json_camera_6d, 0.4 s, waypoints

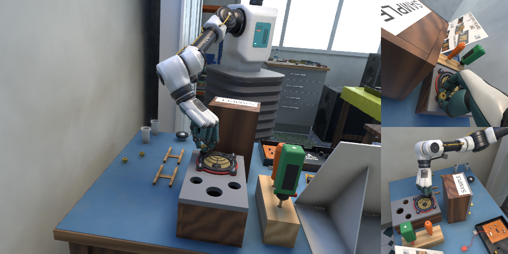R 34 53 743, -7 93 37, 88 23 -40, 8, tips 15 37 123, 24 61 125, 6 59 124, -10 40 64, -21 39 58. Base. Camera 456, 7 -93 -36
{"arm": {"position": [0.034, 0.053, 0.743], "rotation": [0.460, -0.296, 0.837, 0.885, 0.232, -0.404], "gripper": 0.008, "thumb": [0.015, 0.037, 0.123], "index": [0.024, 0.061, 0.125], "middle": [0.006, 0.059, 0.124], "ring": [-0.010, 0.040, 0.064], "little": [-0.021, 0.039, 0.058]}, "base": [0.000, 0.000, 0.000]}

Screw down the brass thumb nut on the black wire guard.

{"arm": {"position": [0.036, 0.051, 0.744], "rotation": [0.932, -0.064, 0.356, 0.354, 0.366, -0.860], "gripper": 0.000, "thumb": [0.018, 0.058, 0.113], "index": [0.021, 0.046, 0.119], "middle": [0.006, 0.049, 0.119], "ring": [-0.010, 0.040, 0.061], "little": [-0.020, 0.040, 0.055]}, "base": [0.000, 0.000, 0.000]}
